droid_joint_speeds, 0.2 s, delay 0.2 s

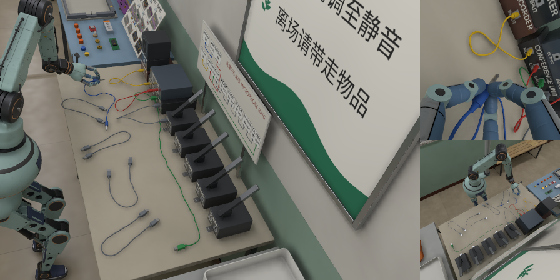R joints -61 41 119 64 -54 40, 372 400 73, 82 11 -57, 38 -83 39, 7, tips 0 -15 146, 6 3 144, -11 8 146. Torso joints 258. Base. Camera 128 -1348 1358, 34 64 -69, 93 -36 13

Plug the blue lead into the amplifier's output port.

[0.00, 0.00, -0.01, 0.03, -0.01, -0.02, 1.00, 0.000, -0.005, 0.001, 0.020, 0.009, 0.007, -0.012, 0.012, 0.007, 0.000, 0.000, 0.000, 0.00]
